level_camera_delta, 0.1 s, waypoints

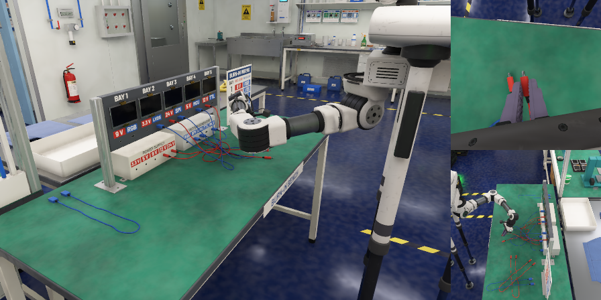R 155 522 1232, 49 87 -8, -17 0 -99, 11. Base. Camera 587, 0 39 92, 100 1 0

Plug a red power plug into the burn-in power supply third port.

R468494491500471499489 B500500500
